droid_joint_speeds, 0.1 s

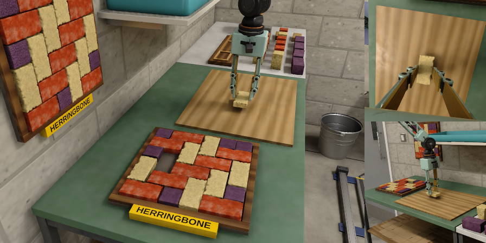R joints 22 38 101 0 40 68, 749 -297 75, 1 0 -100, 100 -1 1, 51. Torso joints 29. Base. Camera 621 846 622, 27 -81 -52, -95 -32 1

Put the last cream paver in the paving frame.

[-0.22, -0.13, 0.01, -0.02, 0.14, 0.19, 0.77, 0.000, 0.000, 0.000, 0.00]
